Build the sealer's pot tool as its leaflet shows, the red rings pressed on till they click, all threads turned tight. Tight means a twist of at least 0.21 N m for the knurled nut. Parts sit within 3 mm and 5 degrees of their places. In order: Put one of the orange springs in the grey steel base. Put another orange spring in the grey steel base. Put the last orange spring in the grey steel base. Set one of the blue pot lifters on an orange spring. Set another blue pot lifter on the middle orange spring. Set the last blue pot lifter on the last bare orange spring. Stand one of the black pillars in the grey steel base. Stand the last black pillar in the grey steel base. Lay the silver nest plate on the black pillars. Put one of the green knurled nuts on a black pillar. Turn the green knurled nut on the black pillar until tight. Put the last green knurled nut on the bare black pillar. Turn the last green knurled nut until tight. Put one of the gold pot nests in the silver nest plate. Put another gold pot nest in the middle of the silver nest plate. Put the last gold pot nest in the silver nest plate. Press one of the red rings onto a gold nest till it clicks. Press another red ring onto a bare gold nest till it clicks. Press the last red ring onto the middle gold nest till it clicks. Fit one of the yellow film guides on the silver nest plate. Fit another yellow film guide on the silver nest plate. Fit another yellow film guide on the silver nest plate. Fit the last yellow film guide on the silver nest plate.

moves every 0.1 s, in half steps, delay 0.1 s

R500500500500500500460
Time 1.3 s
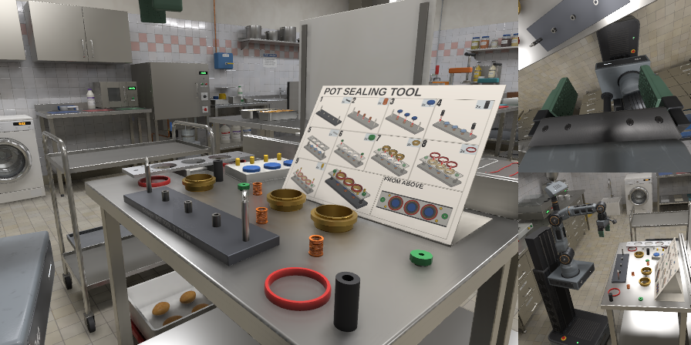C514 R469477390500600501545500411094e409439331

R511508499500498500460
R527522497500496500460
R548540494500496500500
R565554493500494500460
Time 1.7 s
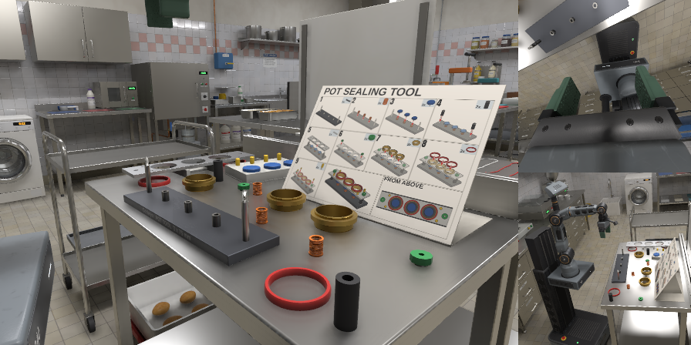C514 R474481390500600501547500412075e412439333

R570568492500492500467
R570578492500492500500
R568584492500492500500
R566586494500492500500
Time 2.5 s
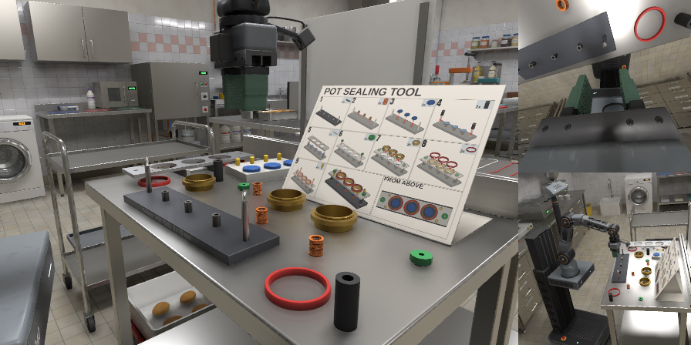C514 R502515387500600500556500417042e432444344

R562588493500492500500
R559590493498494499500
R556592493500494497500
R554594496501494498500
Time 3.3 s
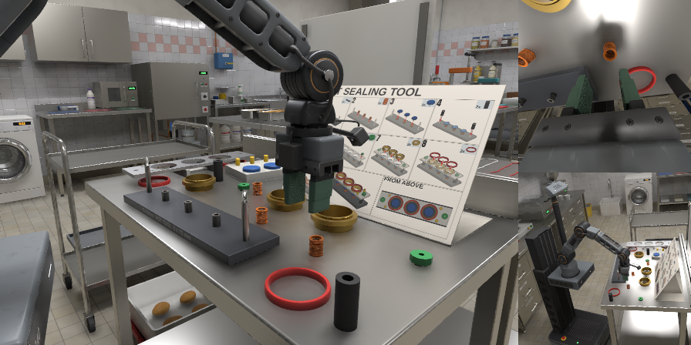C514 R525553385499600500563500422042e459460353

R517534499500498497500
R510516498
R504506501
R502502501
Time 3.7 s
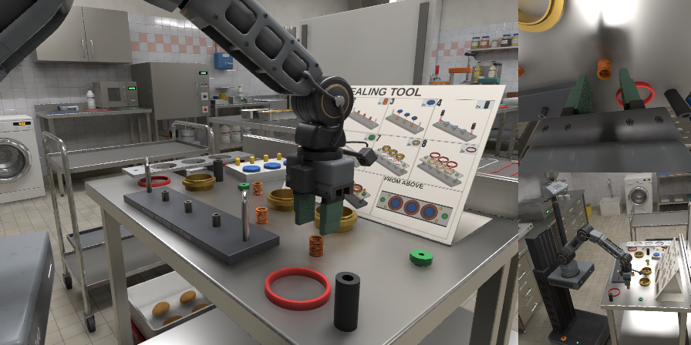C514 R527557384500600500564500423042e462463354

R500500500
hold
hold
R500514500
R498536499
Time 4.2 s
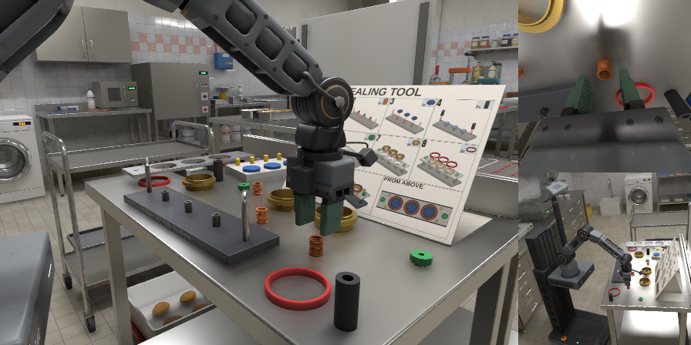C514 R527558384500600500564500423042e462464354

R498548499
R498544499
R500528500
R500512500
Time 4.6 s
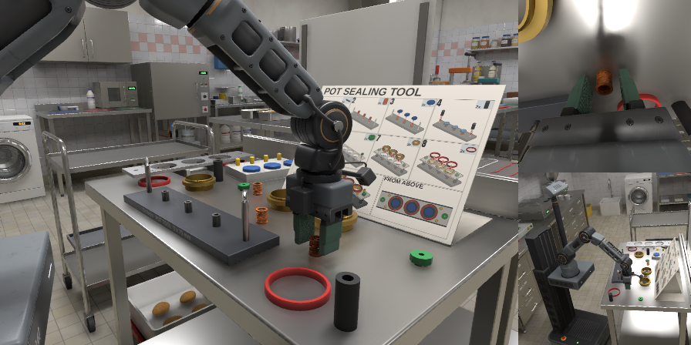C514 R527567384500600500564500423042e465467356

hold
R500500500500500500473
R500500500
hold
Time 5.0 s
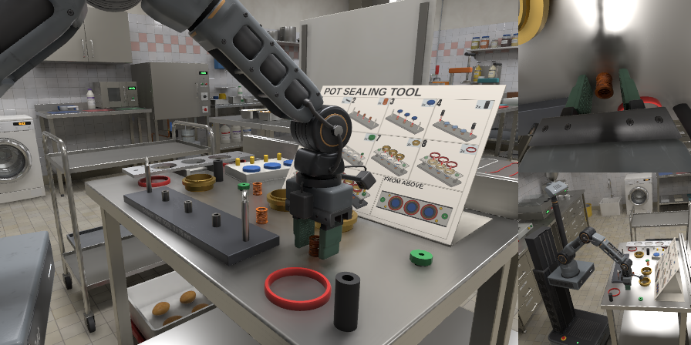C514 R527567384500600500564500423041e465467356

hold
hold
hold
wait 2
R500490500500500500490
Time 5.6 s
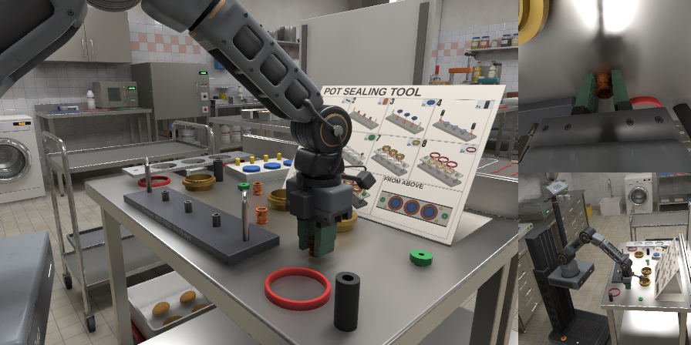C514 R527567384500600500564500423023e465467356

R499478502
R489466506500496500500
R478462516500492500500
R457462531500488500500
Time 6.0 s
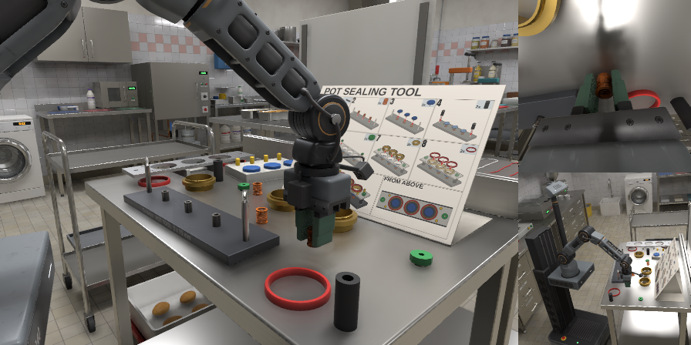C514 R525561386500600500566500425023e462464355

R436468543502484501500
R422468547500480500500
R417470544499478502500
R412474540499478502500
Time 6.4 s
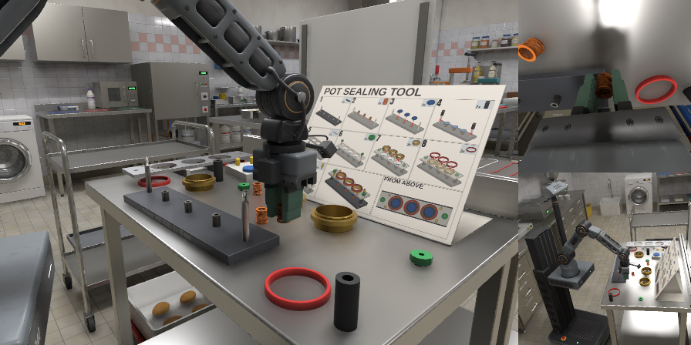C514 R512555394501600500574499433023e454458357

R408478536502480501500
R408482529502482501500
R414488523502482501500
R432494518499486502500
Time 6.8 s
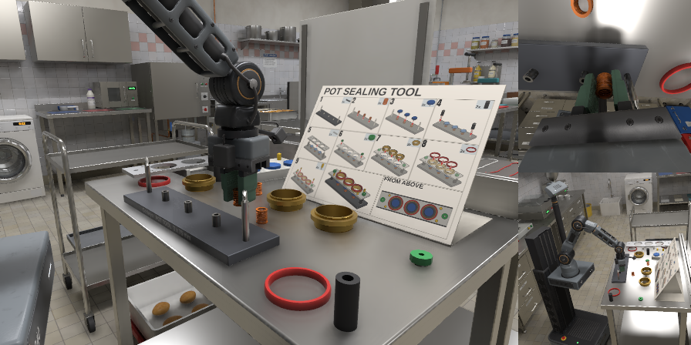C514 R490551401500600500584500446023e440449356

R450498512499490502500
R472500505
R487500502
hold
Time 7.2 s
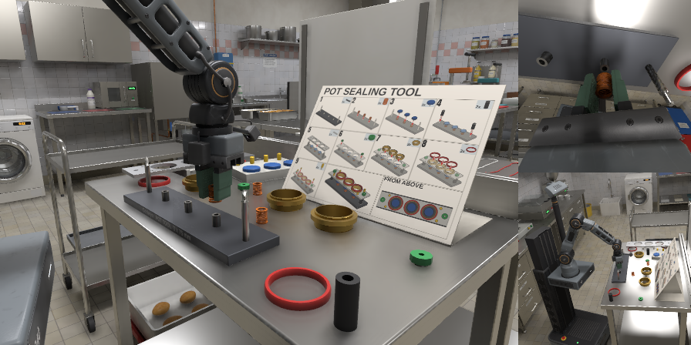C514 R483550402500600500586500449023e436448356

hold
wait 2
R503504500
R504508498
R503510500
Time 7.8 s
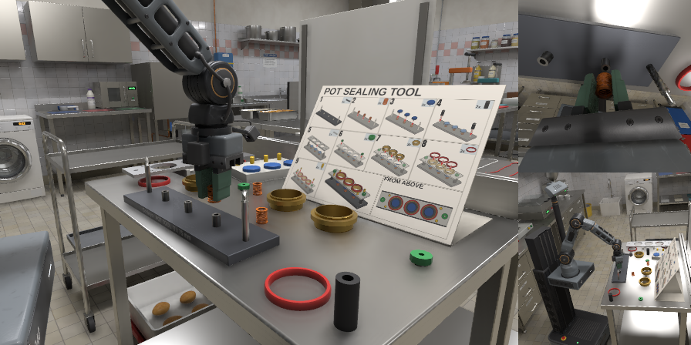C514 R483551403500600499586500449023e437448357

R500510500
R500510500
R500510500
R500512500
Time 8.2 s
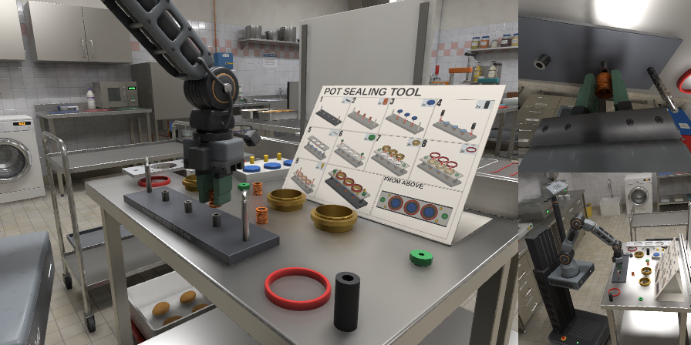C514 R484553403500600500586500449023e438449357

R500512500
R500512500
R500510500
R500510500
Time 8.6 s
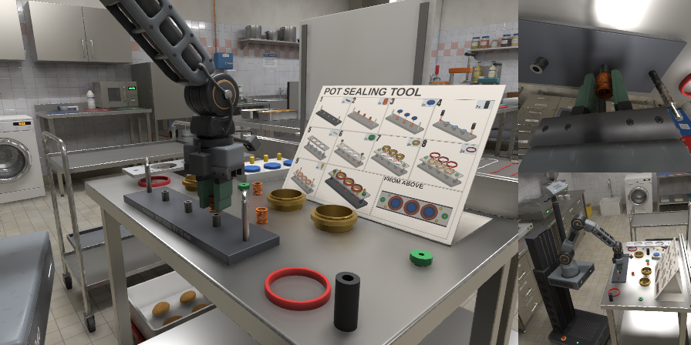C514 R484555403500600499586500449023e438450358

R500510500
R500510500
R500510500
R500512500
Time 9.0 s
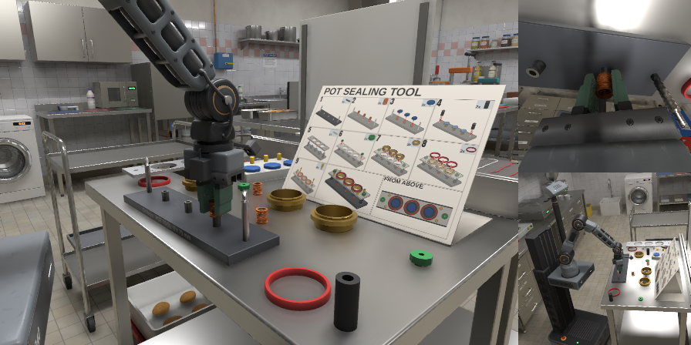C514 R484558403500600499586500449023e439450359

R500512500
R500510500
R500510500
R501510498
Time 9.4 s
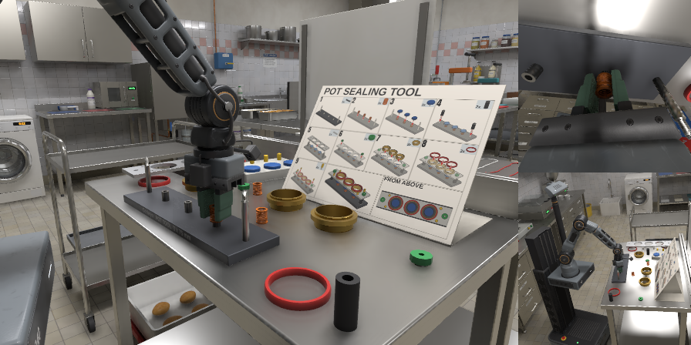C514 R484560403500600499586500449023e440451360

R501510498
R500508500
R500504500501500498510
R500500500501500498508
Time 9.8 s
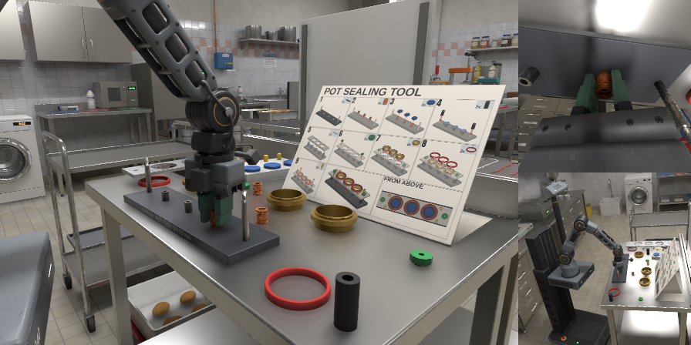C514 R484562402500600500586500449023e441452361

hold
R500500500
hold
hold
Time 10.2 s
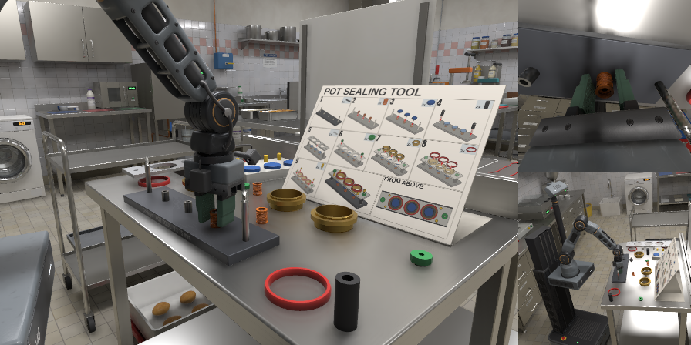C514 R484562402500600500586500449031e441452361

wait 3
R500492500
R500484500
R500472500
R502462501500498500511
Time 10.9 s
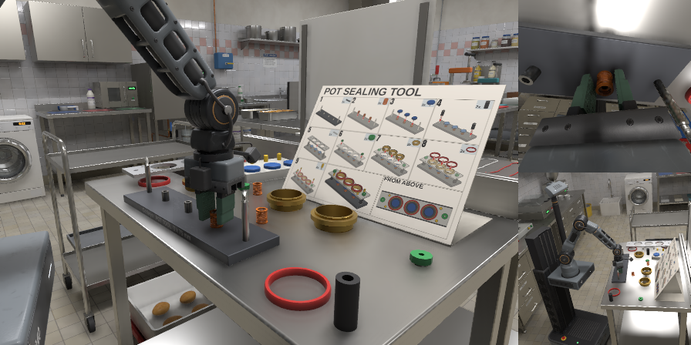C514 R484560402500600500586500449031e440451359

R509458508
R521466516499496502500
R540484530499490502500
R558504543500486500500
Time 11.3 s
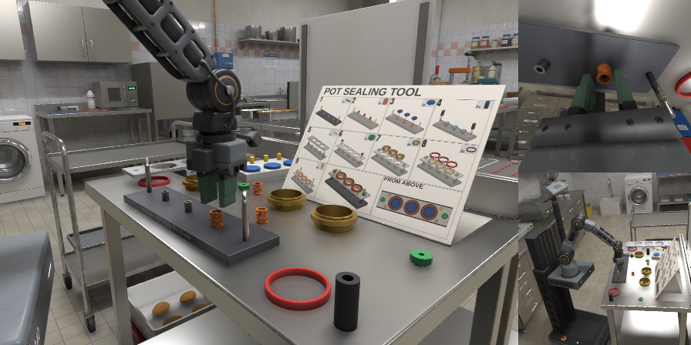C514 R486553404500600500587500451033e439450358

R570518553500484500500
R572524554500484500500
R559524545500488500500
R541520533501490498500
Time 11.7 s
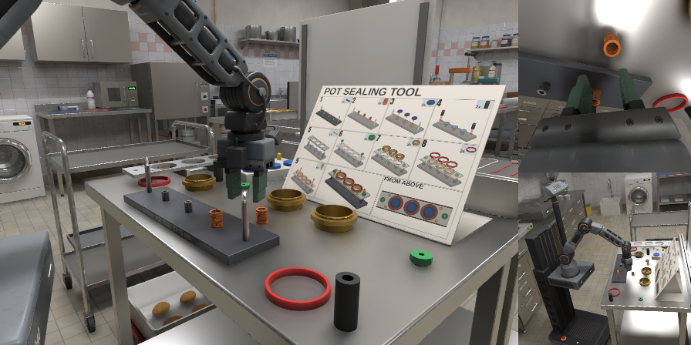C514 R501556416500600499592500462042e450461368

R521512518
R511504509
R503500503
hold
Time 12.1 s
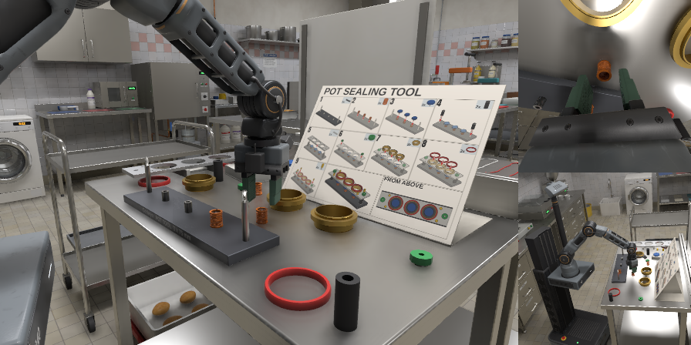C514 R505558419500600500594500465042e452464370

hold
hold
R498520499
R495540496
R495546496
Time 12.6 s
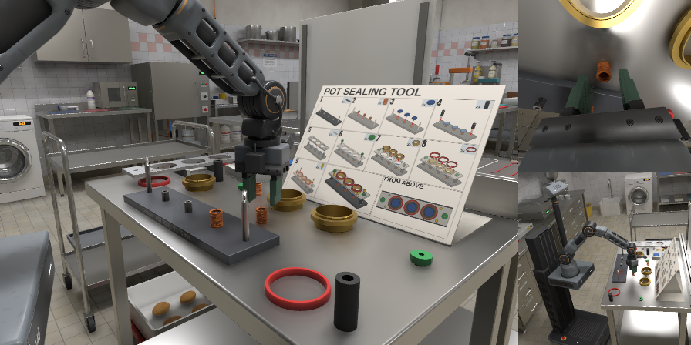C514 R505559419500600500594500465042e453464370

R498536499
R500522500
hold
hold
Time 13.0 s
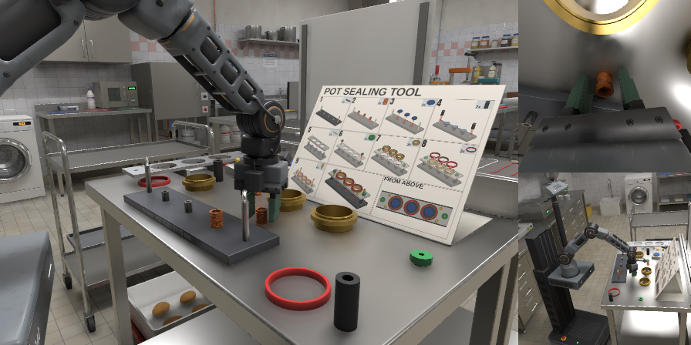C514 R504567419500600500594500465042e455467372

R500498500500500500473
hold
hold
hold
hold
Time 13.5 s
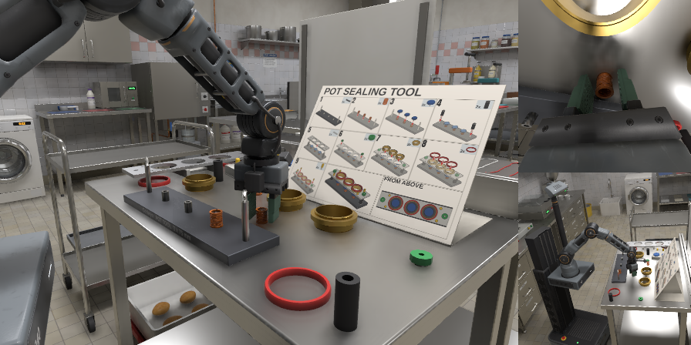C514 R504567419500600500594500465029e455467372

hold
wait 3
R498500499500500500490
hold
R500500500
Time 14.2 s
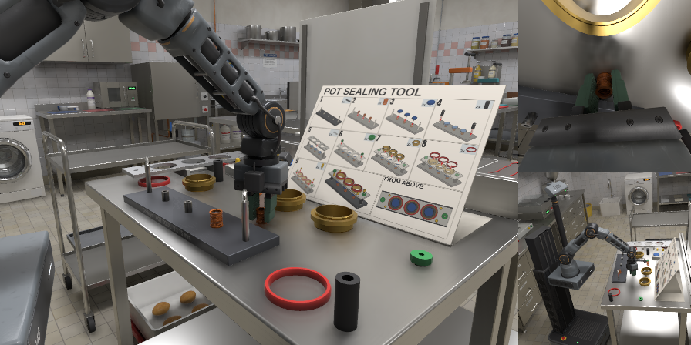C514 R504567419500600500594500465023e455467372

hold
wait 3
R500490500
R497480500
R489466501
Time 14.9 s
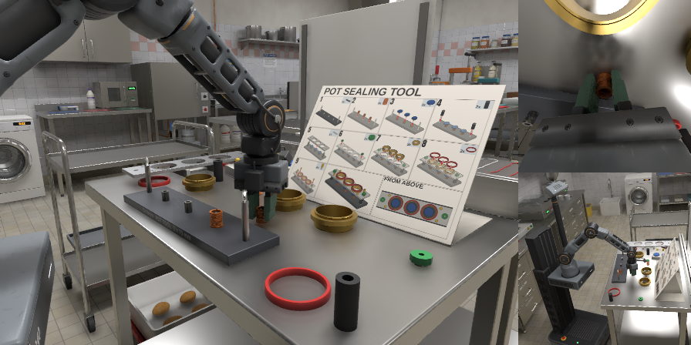C514 R504566419500600500594500465023e454467372

R473460500
R448458505
R424462505
R410464506
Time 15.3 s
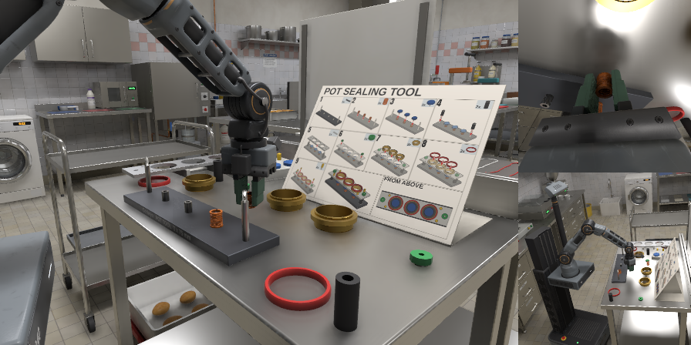C514 R494557420501600500594499465023e446459369

R407468507
R407474507
R411482508
R428488506
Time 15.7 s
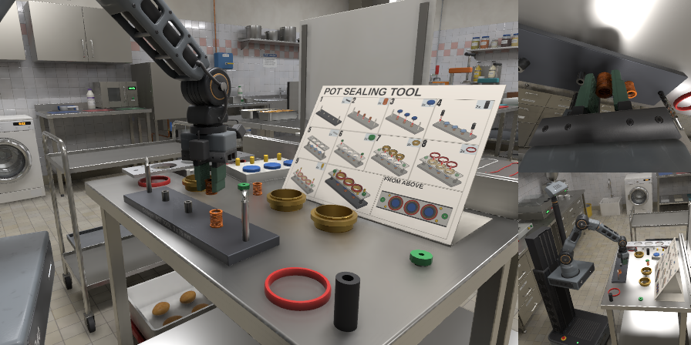C514 R475551421501600500594499465023e435451365

R449494504
R472498502
R489498501
R497500500
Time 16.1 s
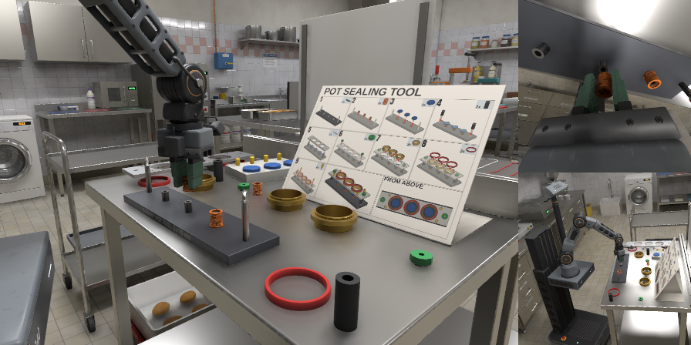C514 R467550421500600500594500465023e431449364

hold
R500500500
hold
R500500500
R498502499
R498506499
R498508499
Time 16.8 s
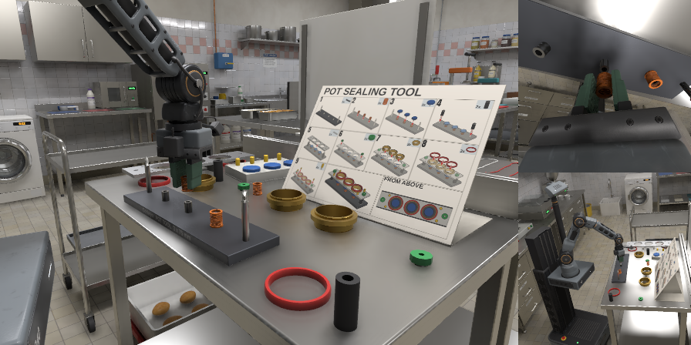C514 R467551421500600500594500465023e431449364

R500510500
R500510500
R500510500
R500512500
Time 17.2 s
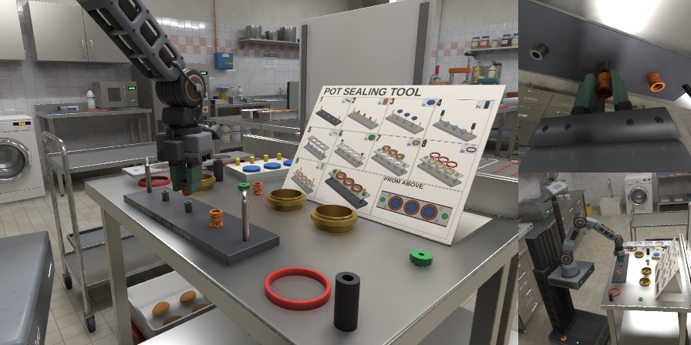C514 R467553421500600500594500465023e432450365

R500512500
R500510500
R500510500
R500510500
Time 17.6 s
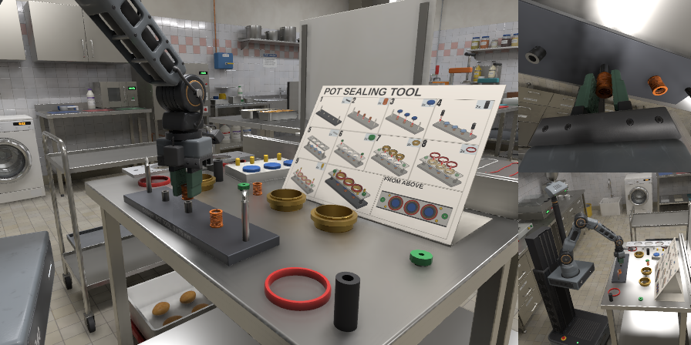C514 R467555421500600500594500465023e433451366

R500510500
R500510500
R500512500
R500512500
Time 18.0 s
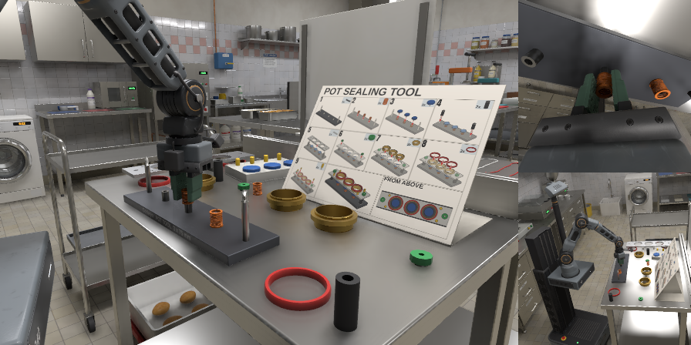C514 R467557421500600500594500465023e433452367

R500510500
R500510500
R500510500
R500510500
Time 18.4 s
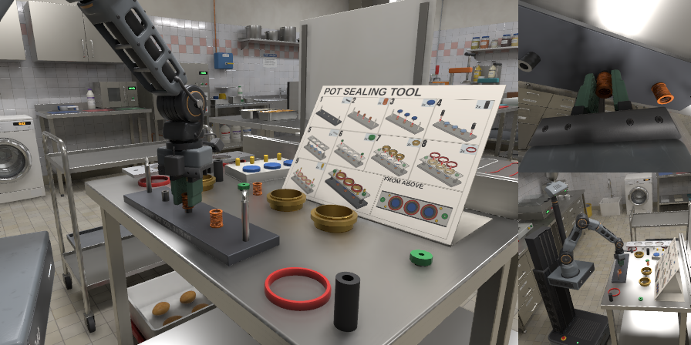C514 R467560421500600500594500465023e434453368

R500510500
R500508500
R500506500500500500510
R501502498500500500508
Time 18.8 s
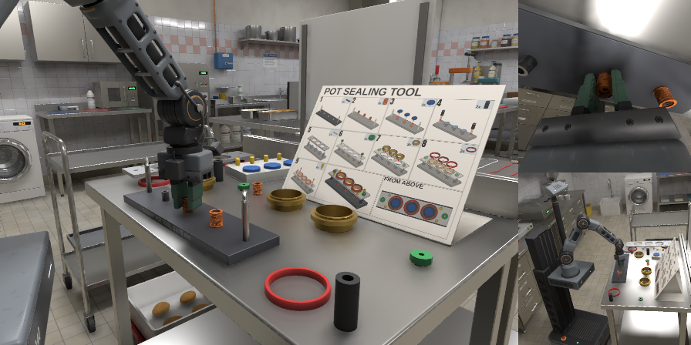C514 R467562421500600500594500465023e435453369

hold
R500500500
hold
hold
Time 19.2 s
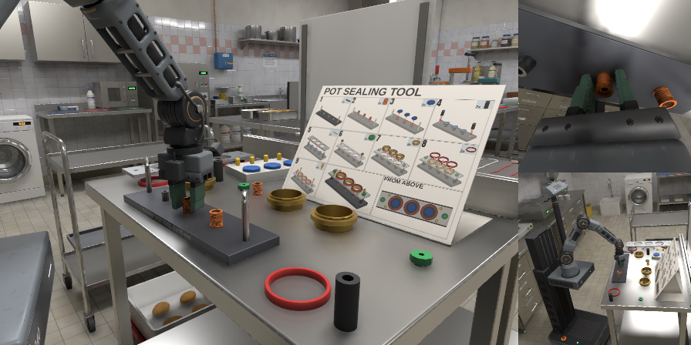C514 R467562421500600500594500465031e435453369

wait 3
R500492500
R500482500
R500470500
R501462498
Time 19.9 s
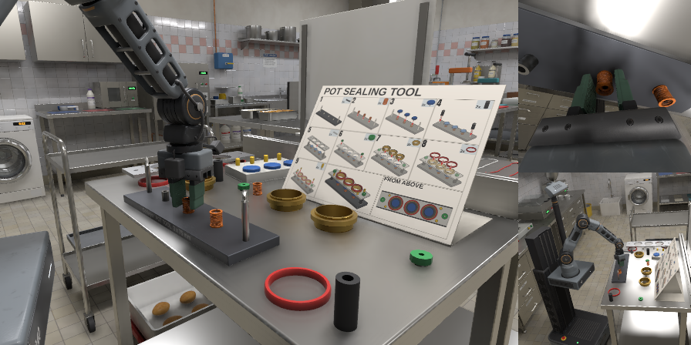C514 R467560421500600500594500465031e434452368

R504450495
R505444491
R506450490
R505462491
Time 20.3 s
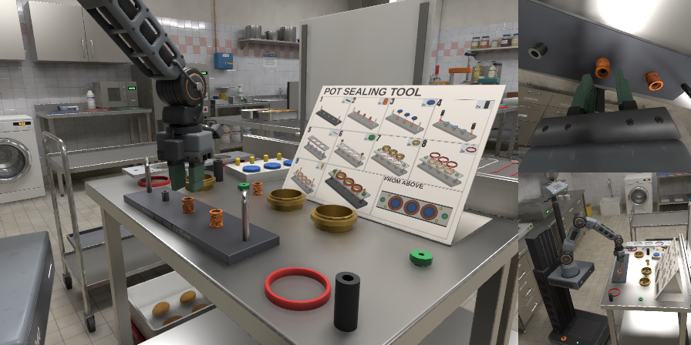C514 R468549420500600500594500465031e431448362

R505478494
R503490497
R501496498
hold
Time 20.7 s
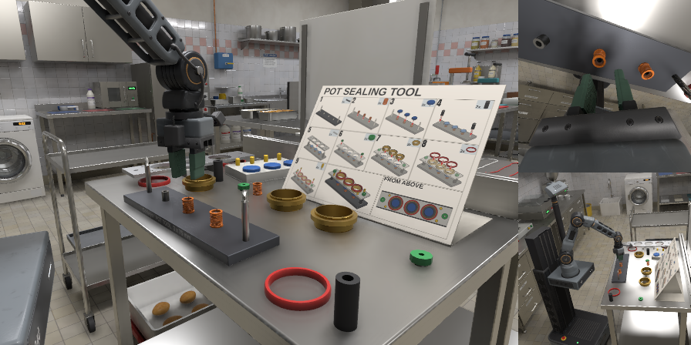C514 R468545419500600500594500465031e430447360

hold
hold
B499500502
B498500509
B495500520
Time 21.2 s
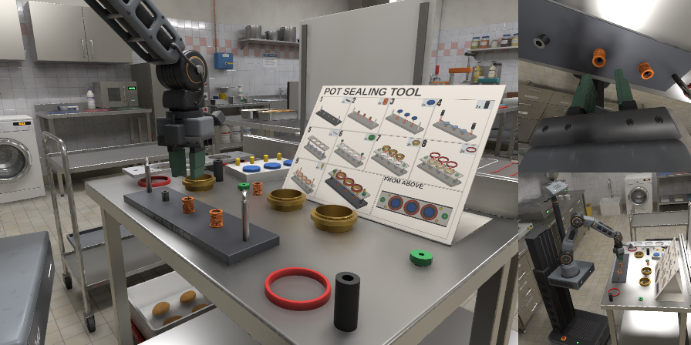C514 R468545419500600500594500465031e430447360

R497500500 B492500531
B489500541
R497500500500498500500 B487499550
B484499559
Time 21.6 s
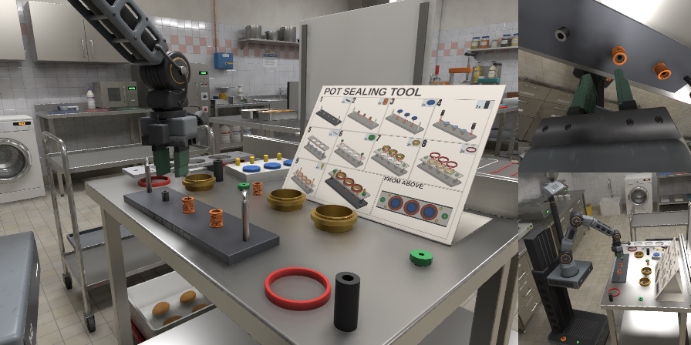C514 R458545423500600500596500472031e424447361

B482499565
B481499570
B479499576
R499500502 B478498580
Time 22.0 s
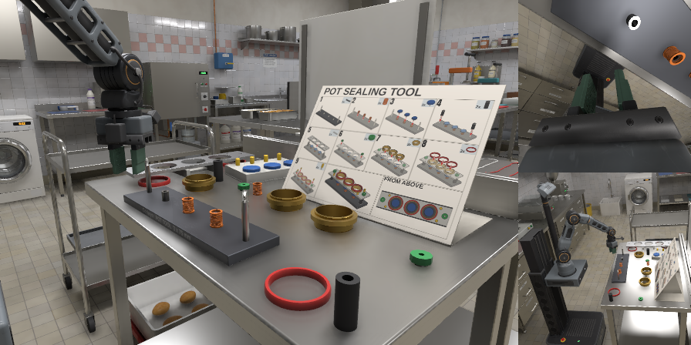C514 R428545429500600500600500494031e406447362

B477498583
B478498583
B478498581
B478498580
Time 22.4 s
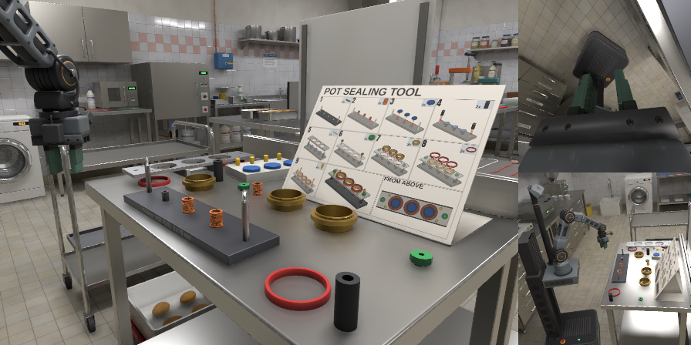C514 R394545429500600500598500518031e389448358

B478498578
B480498573
B482499567
B483499559
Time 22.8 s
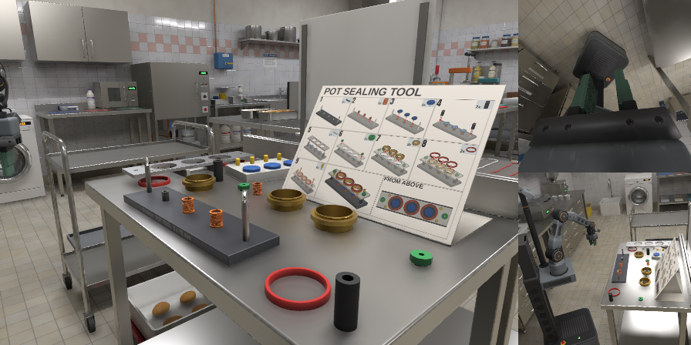C514 R363545420500600500592500540031e375448351

R503500500 B485499553
B488499545
B491499535
B493499524
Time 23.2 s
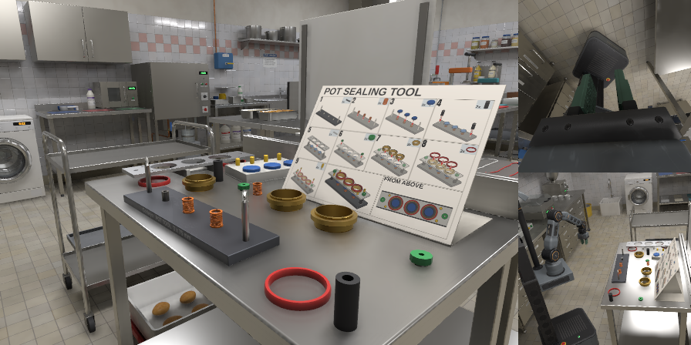C514 R345545411500600500585500553031e367447345

R502498501 B496499514
B501500507
R503500503 B510500510
B522500522
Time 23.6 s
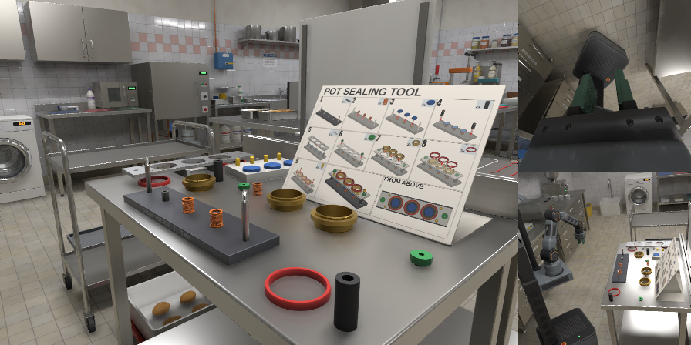C514 R341545409500600500583500556031e366447345

B535501536
R499502502 B546502549
B555503557
R497500500 B562503562
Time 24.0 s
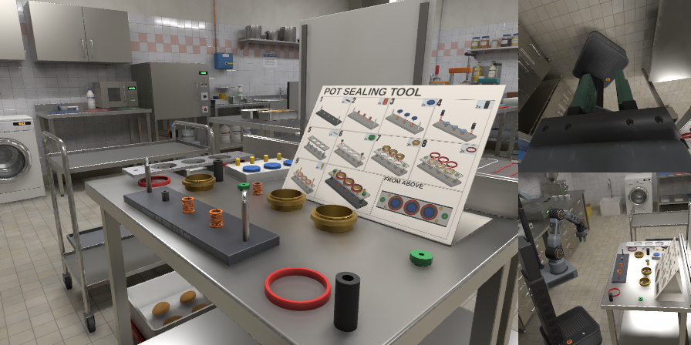C514 R331545421500600500576500565031e362447361

B565504565
B565504565
B563504562
B557503555
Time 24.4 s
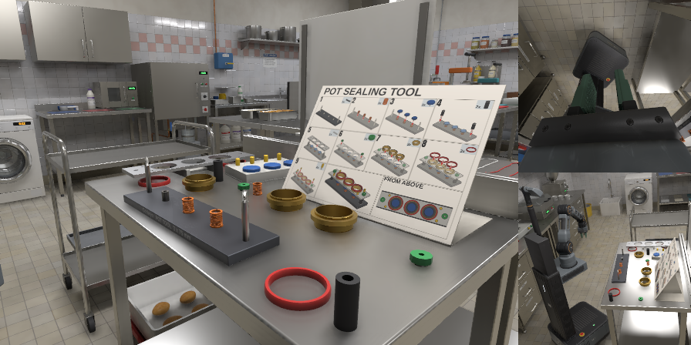C514 R313545435500600500565500576031e355447379

B549503548
B538502537
R501500498 B526501524
R503500500 B513501509
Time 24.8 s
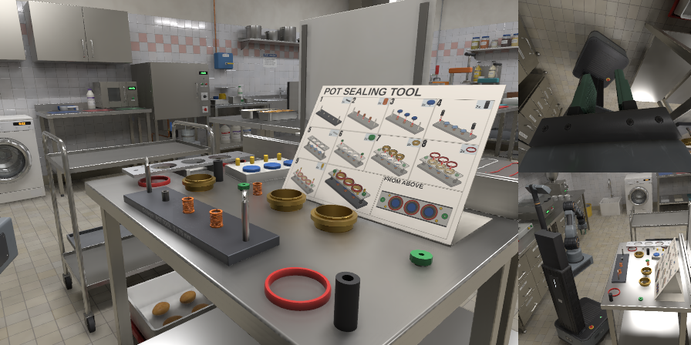C514 R294545446500600500552500585031e344448398

B504501498
B501501488
B503501479
R502500504500502500500 B506500470
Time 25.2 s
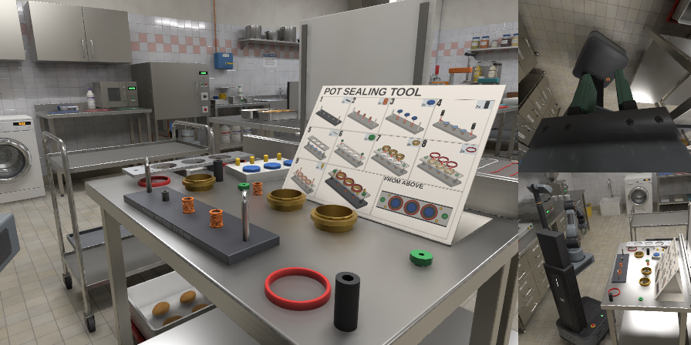C514 R294545448500600500552500585031e344448399

B509500462
B510500454
B511500446
B513500439
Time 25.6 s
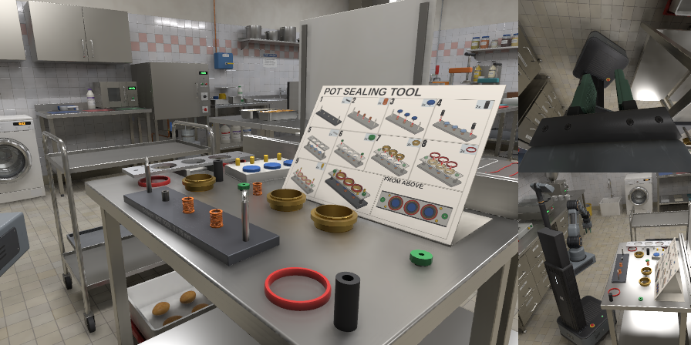C514 R305545462500600500563500578031e349447408

B515500433
R502500501 B516499427
B517499421
R503500500 B518499418
